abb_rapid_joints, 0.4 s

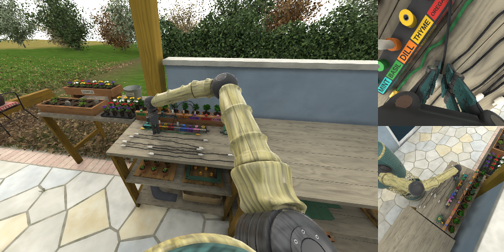R joints 112 36 49 80 114 68 143, 881 -296 38, 0 0 -100, -94 35 0, 13. Torso joints 570. Base. Head -36 35. Camera 122 -53 615, 66 -48 -57, -59 -81 0
MoveAbsJ [111.9,36.5,49.4,79.8,113.7,67.9,142.6], vmax, fine, tool0;
g_MoveTo 13.5;
Set_torso [569.8];
Set_base [0.0,0.0,0.0];
Set_head [-35.9,35.0];

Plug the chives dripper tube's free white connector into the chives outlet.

MoveAbsJ [110.3,36.5,48.6,77.8,114.0,66.5,151.0], vmax, fine, tool0;
g_MoveTo 12.2;
Set_base [-0.1,0.0,0.0];
